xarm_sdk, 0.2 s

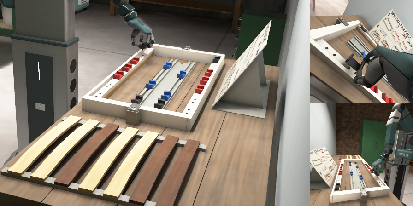R 67 -391 74, -3 2 -100, 3 -100 -2, 12, tips 18 28 106, 18 65 108, 7 45 62. Base. Camera -1762 -951 649, 89 23 -40, 28 -96 7
arm.set_servo_cartesian([67.1, -391.2, 74.2, -179.0, 1.9, 1.5])
arm.set_gripper_position(104)
arm.move_thumb(17.8, 28.1, 106.4)
arm.move_index(17.6, 64.6, 108.2)
arm.move_middle(6.6, 45.1, 62.4)
base.move(0.0, 0.0, 0.0)

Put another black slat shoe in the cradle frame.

arm.set_servo_cartesian([66.3, -391.2, 74.3, -179.0, 1.9, 1.5])
arm.set_gripper_position(0)
arm.move_thumb(17.5, 33.9, 103.9)
arm.move_index(19.1, 56.2, 104.5)
arm.move_middle(6.6, 45.1, 62.3)
base.move(43.2, 0.0, 0.0)
